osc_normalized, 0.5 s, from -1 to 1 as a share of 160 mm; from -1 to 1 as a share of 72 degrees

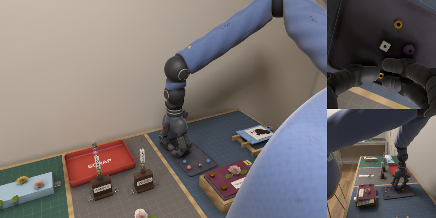R 644 -78 8, -1 -1 -100, -94 -34 1, 3, tips 0 -14 159, 15 10 160, -15 12 161. Camera -28 330 609, 78 -42 -46, -48 -88 -1

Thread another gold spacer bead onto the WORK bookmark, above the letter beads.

[0.001, 0.001, 0.022, 0.000, 0.000, 0.000, 1.00, 0.000, 0.028, -0.011, 0.000, -0.002, -0.012, 0.000, -0.023, -0.011]
